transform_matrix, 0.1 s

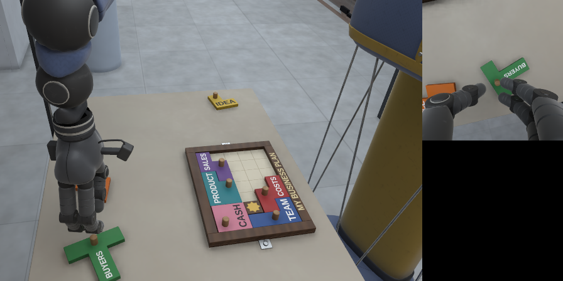R 887 5 79, -1 6 -100, 52 85 4, 24, tips 0 -24 177, 15 23 178, -15 22 178. Camera 944 508 620, -40 -69 -61, -88 46 6
matrix: -0.853 0.522 -0.012 0.887 0.521 0.852 0.057 0.005 0.040 0.042 -0.998 0.079; gripper: 0.024; thumb: 0.000 -0.024 0.177; index: 0.015 0.023 0.178; middle: -0.015 0.022 0.178

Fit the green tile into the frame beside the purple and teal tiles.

matrix: -0.860 0.510 0.003 0.901 0.509 0.859 0.051 0.010 0.024 0.045 -0.999 0.063; gripper: 0.023; thumb: 0.000 -0.023 0.176; index: 0.015 0.022 0.178
